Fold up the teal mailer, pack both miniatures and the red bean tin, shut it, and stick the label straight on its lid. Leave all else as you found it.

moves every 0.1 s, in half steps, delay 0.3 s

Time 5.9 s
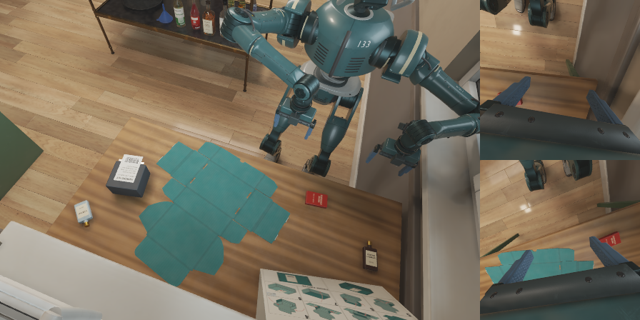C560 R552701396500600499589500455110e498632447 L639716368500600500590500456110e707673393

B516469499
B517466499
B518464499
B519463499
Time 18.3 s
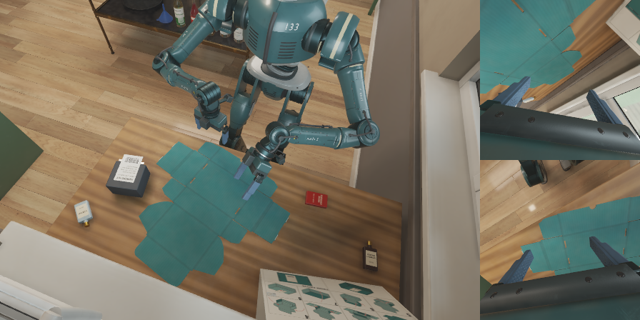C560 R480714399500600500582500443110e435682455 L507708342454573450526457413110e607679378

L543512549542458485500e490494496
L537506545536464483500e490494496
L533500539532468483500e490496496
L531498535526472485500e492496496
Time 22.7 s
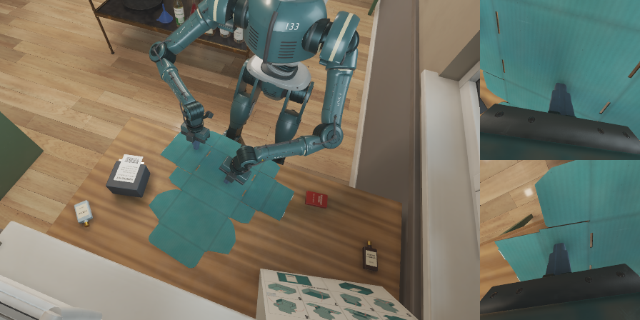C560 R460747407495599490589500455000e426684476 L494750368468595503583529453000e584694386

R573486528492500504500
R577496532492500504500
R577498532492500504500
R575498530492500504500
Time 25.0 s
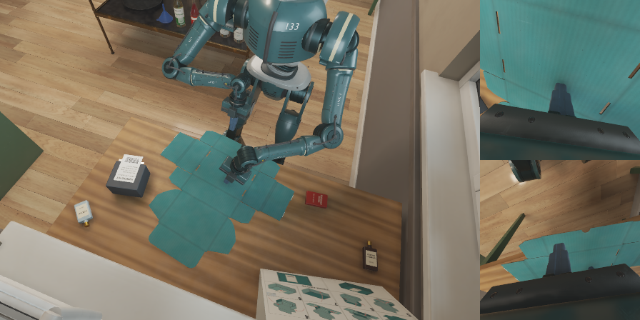C560 R499736422487596474589500454000e440697468 L494750368467594503583530454000e584694386

R502568492488504506500e512514512
R491556480482500509500
R485552474480500511500
R485544474482500511500
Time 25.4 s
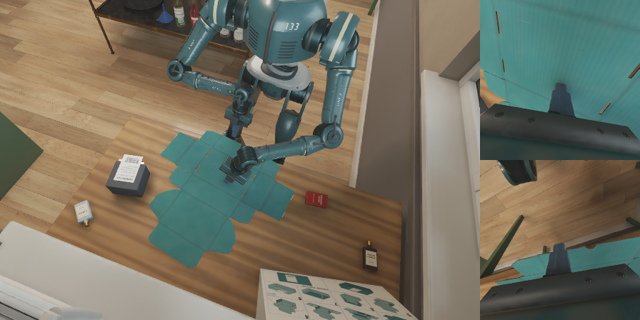C560 R502751423484595472587500451000e443701471 L494750368467595503583530454000e584694386

R491510482488500506500
R494474490
R494456494
R496452494e490486486
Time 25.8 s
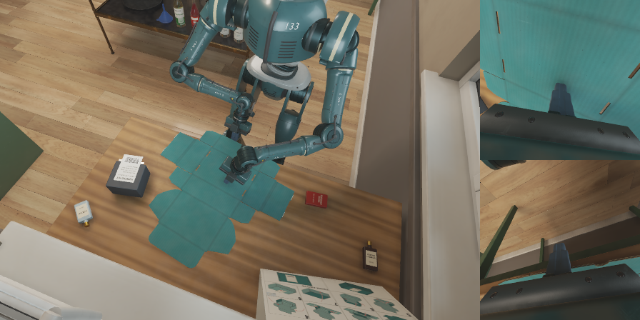C560 R499762418476588459587501451000e445704473 L494750368467595503583530454000e584694386

R494448490500500502500e489484482
R492442484498500502500e489484480
R487440476500500500500
R483444468504500498500
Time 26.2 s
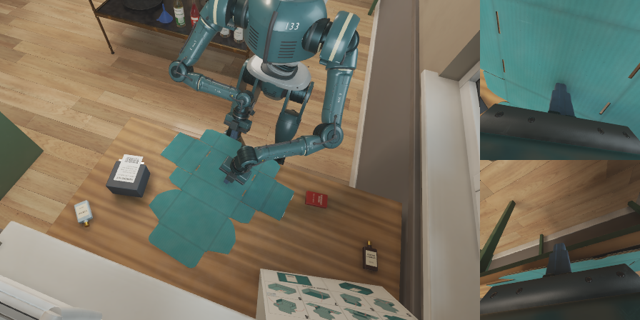C560 R499755417476588458587500451000e444702472 L494750368467594503583530454000e584694386

R479454461508500496500
R475462455508500494500
R471474449508500496500
R468486445508500496500e489474478
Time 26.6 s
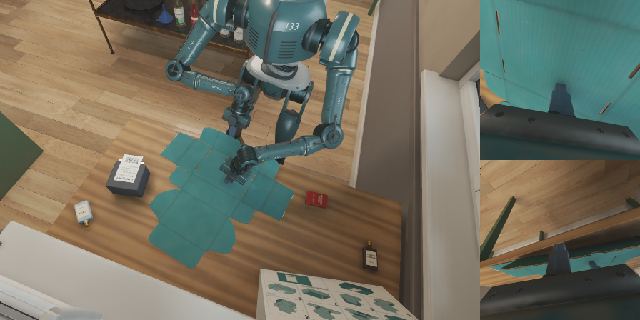C560 R496742412477588459587500451000e441697467 L494750368467595503583530454000e584694386

R466498441e491478480
R466510441e496486486
R471526449e500494490
R475530457500500500500
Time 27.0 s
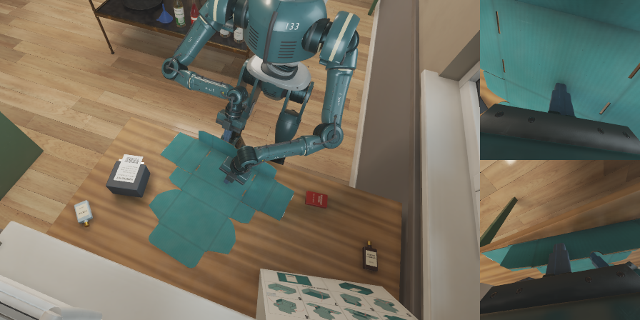C560 R491737402480591465587500451000e439693463 L494750368467594503583530454000e584694386

R483522472
R494506490
R508488516
R521478543
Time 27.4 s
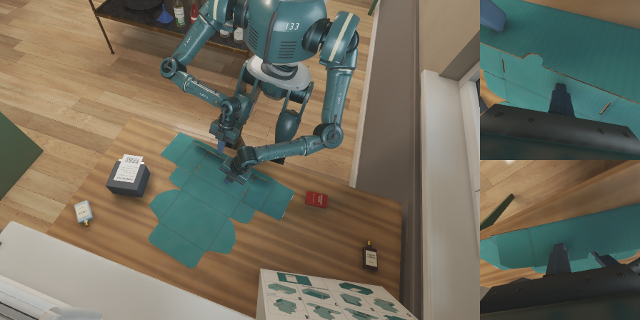C560 R486741394480592465587500451000e439692461 L494750368467594503583530454000e584694386

R524496561502500500500
R514522564504500498500
R498542564
R482544561504500498500
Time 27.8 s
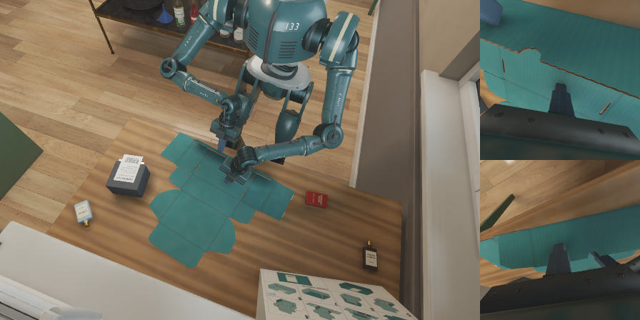C560 R488738399480591465587500451000e439693463 L494750368467594503583530454000e584694386

R462530555504500498500e464488557
R441514548e452472561
R431504542e450464567
R433502538e458464565
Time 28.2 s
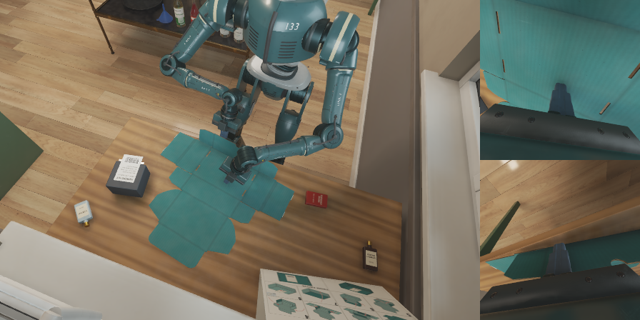C560 R487746412481593467587500451000e434694475 L494750368467594503583530454000e584694386

R459502523
R484502506
hold
hold
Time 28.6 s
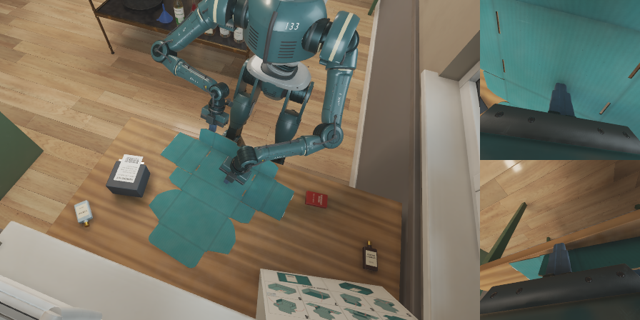C560 R474746420481593467587500451000e426688485 L494750368467595503583530454000e584694386

R479490483506500496500
R461480463512500494500
R462478447510500496500
R478480439
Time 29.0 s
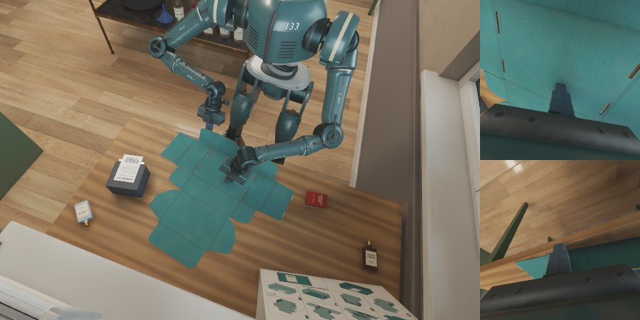C560 R472747421481593467587500451000e425687487 L494750368467594503583530454000e584694386

R498480432
R518482433498500500500
R538488445490500504500e524510445
R553492460484500508500
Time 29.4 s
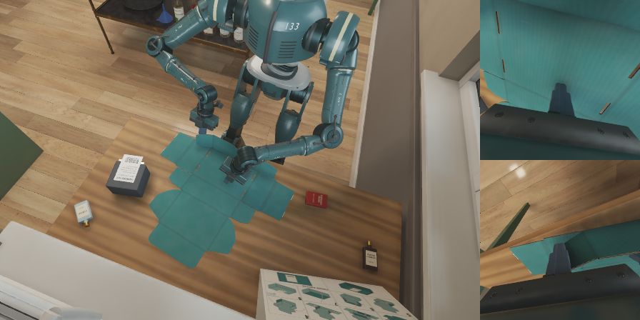C560 R466742410484595473587501451000e425684479 L494750368467595503583530454000e584694386

R561498478480500513500
R566504494478500513500
R560512506478500511500
R548514513482500509500
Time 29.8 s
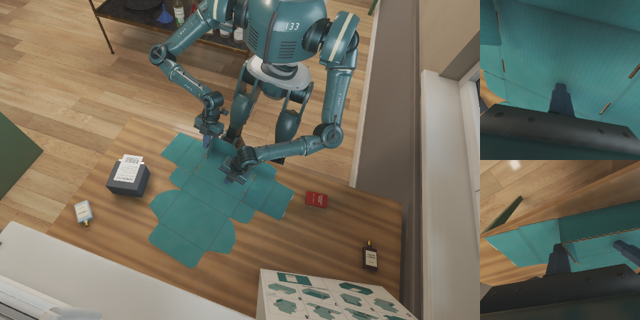C560 R473739400481593467587500451000e429686471 L494750368468595503583530454000e584694386

R526510509490500506500
R504502502498500502500
R482486499504500498500
R464468499510500494500
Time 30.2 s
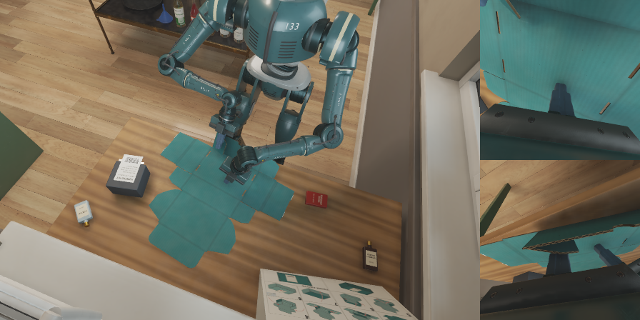C560 R486741402474584453587500451000e437694467 L494750368467595503583530454000e584694386

R462452507512500494500e464462507
R468440515514500494500
R477434521514500492500
R481438523512500492500
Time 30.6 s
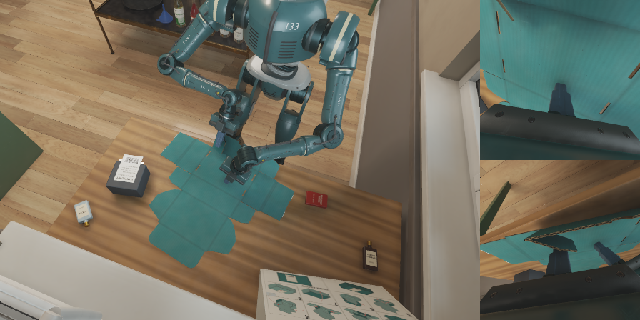C560 R482736402475586456587500451000e433689468 L494750368467594503583530454000e584694386

R486462514508500496500
hold
hold
hold
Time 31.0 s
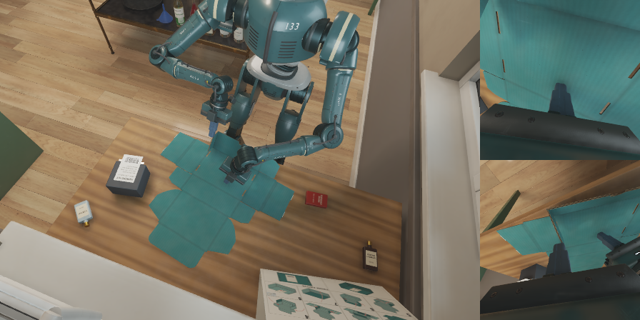C560 R477723406480591464587500451000e428683470 L494750368467594503583530454000e584694386

hold
hold
R510506502506476506540
R520510503512452514540
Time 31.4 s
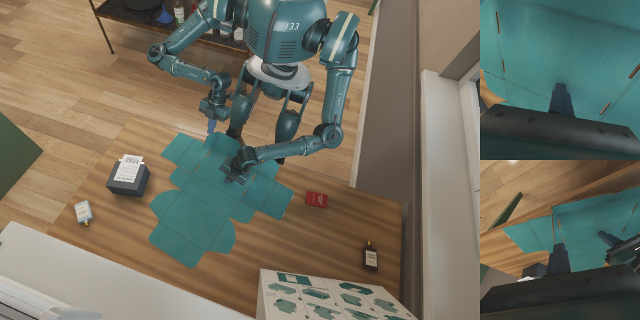C560 R477722407480591464587500451000e428683469 L494750368467595503583530454000e584694386

R524510505515442518540e499480478
R524512505515442518540e499480476
R524512505515442518535e501482476
R524512505514442516500
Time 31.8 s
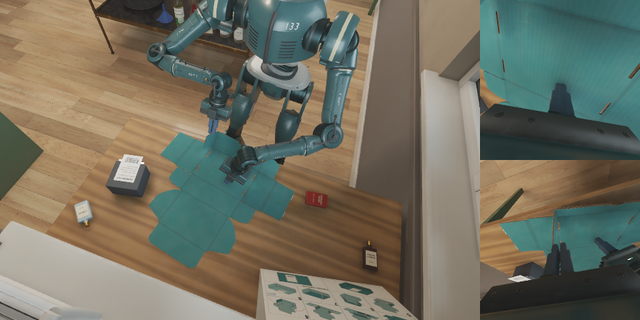C560 R480723407482592465596508472013e428681467 L494750368467595503583530454000e584694386

R524512505514442516500
R524512505515442518500
R524512505515442518500
R524510505515442518500
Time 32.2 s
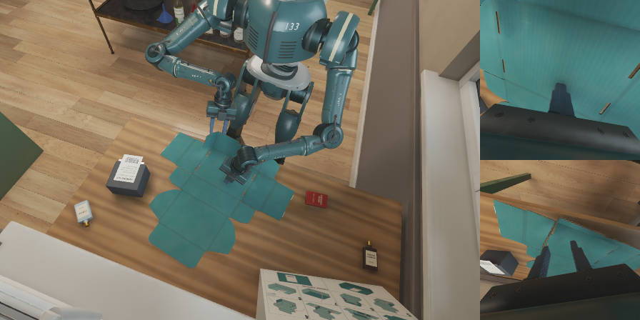C560 R485725409484593467596522516049e428677462 L494750368467595503583530454000e584694386

R524510505512444516500
R524512505512444516500
R520522503512446516500e513484472
R516534500512452514500
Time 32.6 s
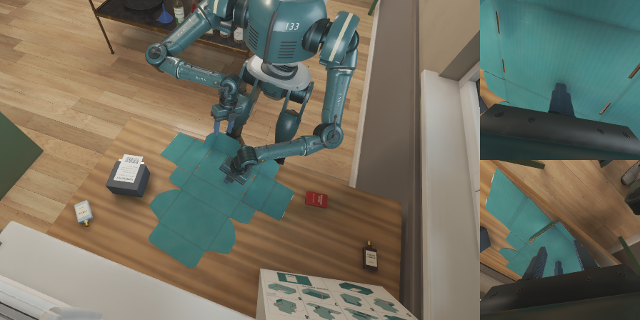C560 R490727410485594470581529551053e430675458 L494750368467594503583530454000e584694386

R502552490508472508500
R491564480506490502500
R485562472512498494500
R481550467522500487500
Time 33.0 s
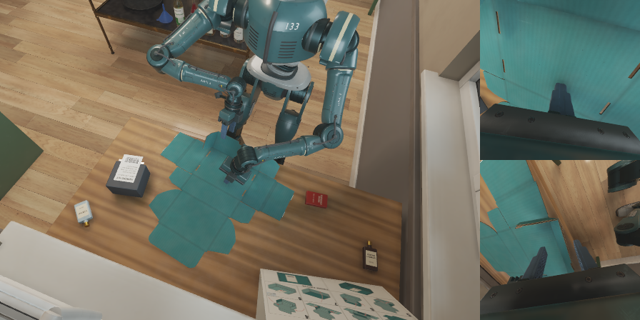C560 R495733411485595473548531582053e433673452 L494750368467594503583530454000e584694386

R479540465530502483500
R481532465529500481500
R487520476518500487500
R494508492506500496500
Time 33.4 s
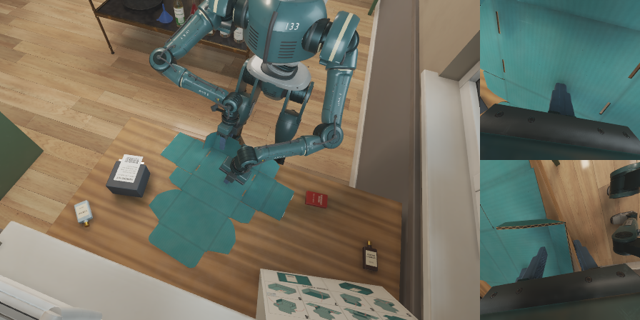C560 R492744406489598482547522585053e434676453 L494750368467595503583530454000e584694386

hold
hold
R500500498502500498460
R498502498502500498460
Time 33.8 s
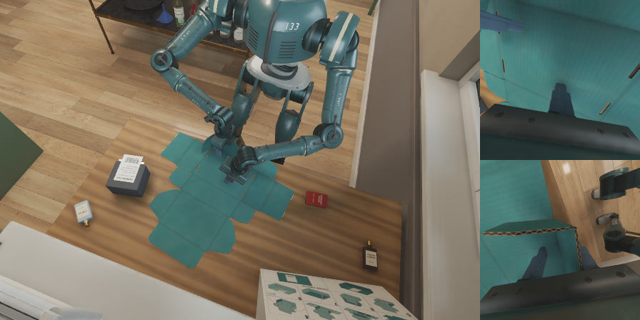C560 R489748401497600496549505587053e435676451 L494750368467594503583530454000e584694386

R498502498502500500460
R498502498504500500460 L506530510
R500500498504500498467 L502520506504504496500
L498508498502506494500
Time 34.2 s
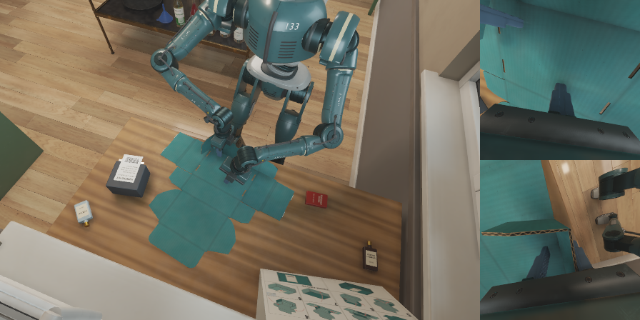C560 R489748401498600496549504587033e435676451 L494750368467594503583530454000e584694386

R498502498502500498500 L502496490500506494500
L513484480498504492500
L543478471496502484500
L569476472493500478500
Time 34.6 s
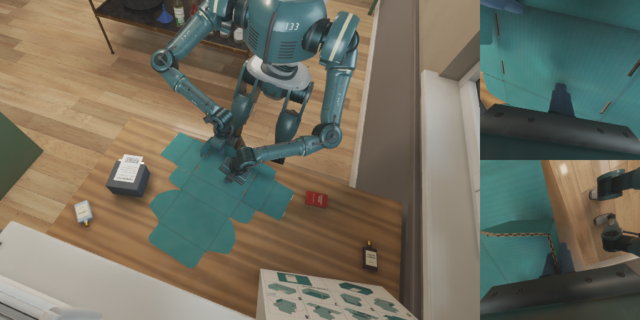C560 R489748401499600498549502587003e435676451 L494750368470595505583529452000e583693386

L591482477493498478500
L604488485493498482500
R502502500 L612494493496498486500e588484494
L612496497496498488500
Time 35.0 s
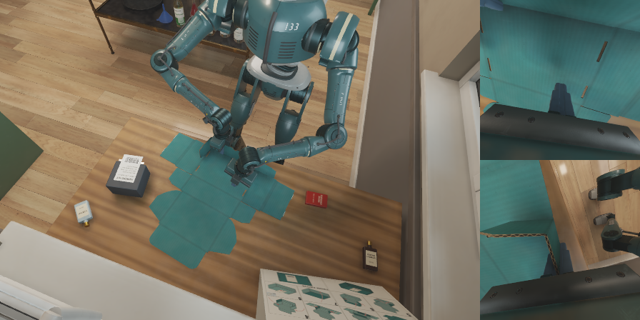C560 R489748401499600499549502587003e435676451 L507745362483599501585515450000e589689382

L614498501496500488500
L614500509496500488500
L603498527498500492500
L587498552498500494500
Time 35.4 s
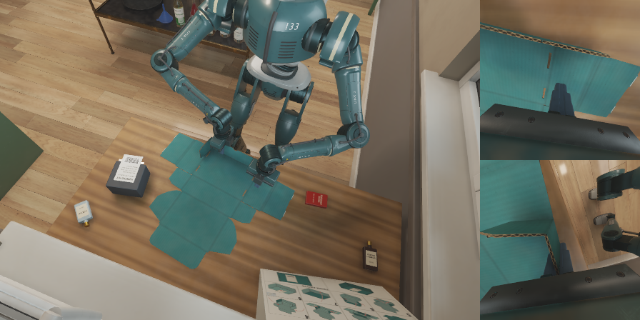C560 R489748401499600499549502587003e435676451 L531744361493600497587505451000e608686382

L550500571500500494500
L508502576504500496500
L466502557506500496500
L441500528
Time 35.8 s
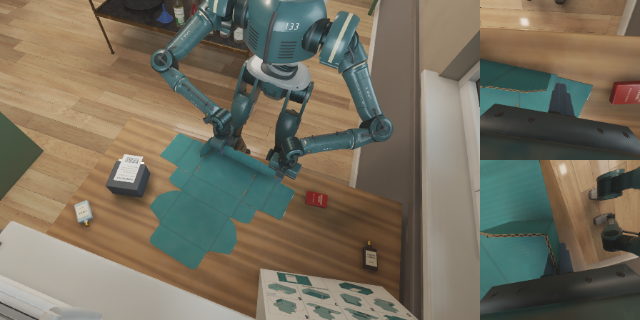C560 R489748401499600499549502587003e435676451 L549744371497600495587500451000e624683387

L442500486504500498500
L455500453e449498479
L450498447
L439498456
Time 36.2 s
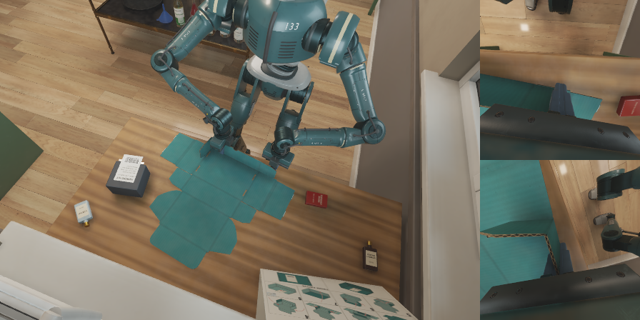C560 R489748401499600499549502587003e435676451 L541744378499600498587500450000e618687387

L429498482
L428500506
L433500530
L443500546
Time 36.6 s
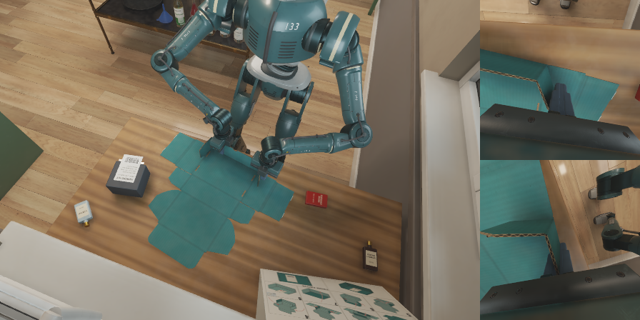C560 R489748401499600499550501587003e435676451 L530743369500600499587500451000e606687382

L462502555
L478502555
L491502534
L498500508
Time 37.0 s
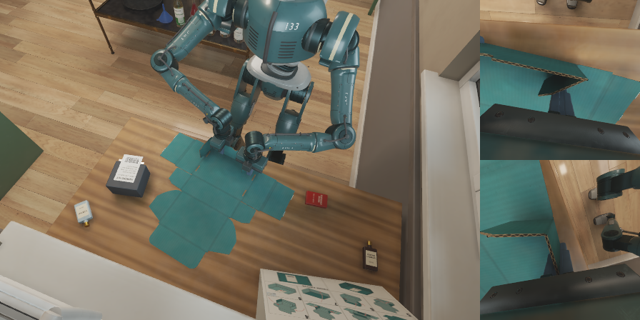C560 R489748401499600499549502587003e435676451 L516743377500600499587500451000e591690383

L499500470
L498500438
L496498424
L496498420
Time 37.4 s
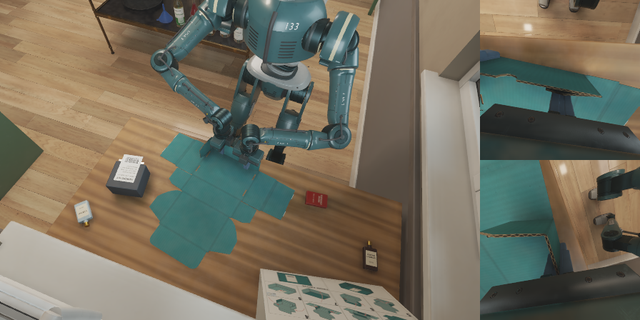C560 R489748401499600498549502587003e435676451 L514743379500600499587500451000e590691384

L508496420496500502500
L522498427492500504500e520480485
L519498453
L508500484
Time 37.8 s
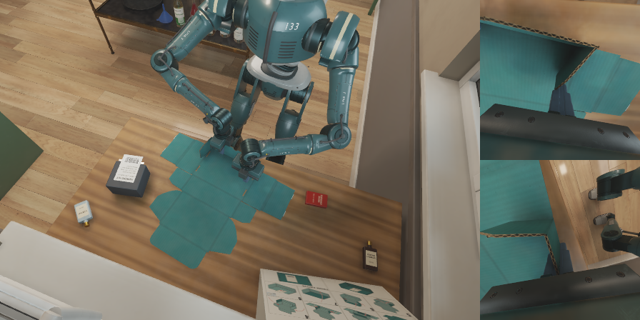C560 R489748401499600499549502587003e435676451 L515743362499600498587500451000e588687381

hold
hold
hold
hold
